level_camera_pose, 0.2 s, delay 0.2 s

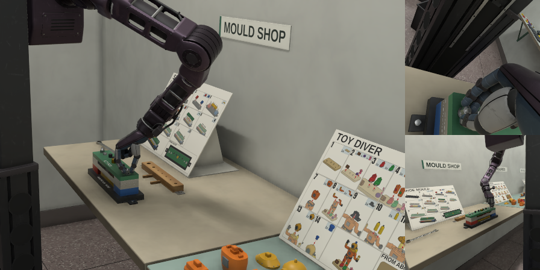R -189 506 1444, 0 100 -1, -100 0 3, 6, tips 11 28 105, 19 47 105, 5 46 105, -8 33 50, -18 33 45. Base. Camera 594, 1 27 96, 100 -4 0
R453627611500600499400500503006t500500500i500500500m500500500r500500500l500500500 B500500500

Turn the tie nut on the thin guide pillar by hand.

R452626611500600500430500572000t504513496i500495498m500496498r500501499l500501499
